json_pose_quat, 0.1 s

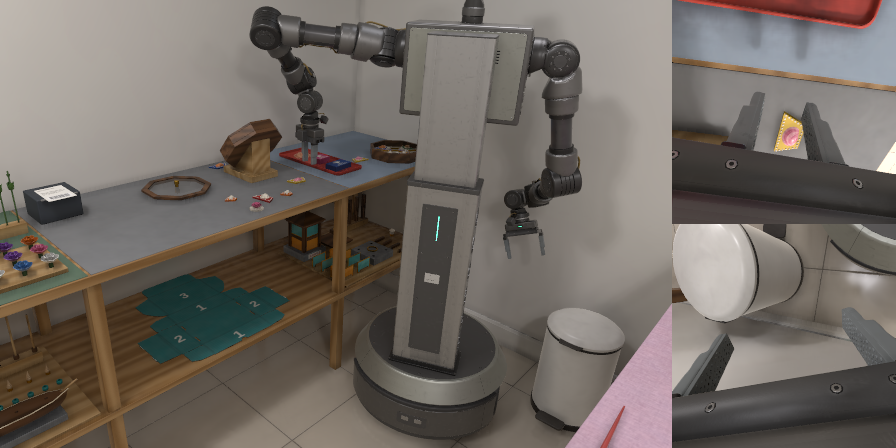R 259 -278 534, -29 -31 -90, 8 93 -35, 110. L 73 521 845, 0 0 -100, -49 -87 0, 39. Base. Camera -1674 -193 1423, 86 30 -40, 34 -94 3
{"right": {"position": [0.259, -0.278, 0.534], "rotation": [0.140, -0.066, -0.973, 0.170], "gripper": 0.110}, "left": {"position": [0.073, 0.521, 0.845], "rotation": [0.002, -0.967, 0.255, -0.001], "gripper": 0.039}, "base": [0.000, 0.000, 0.000]}

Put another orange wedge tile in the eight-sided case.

{"right": {"position": [0.260, -0.277, 0.534], "rotation": [0.139, -0.066, -0.973, 0.170]}, "left": {"position": [0.073, 0.521, 0.846]}, "base": [-0.015, -0.001, 0.105]}
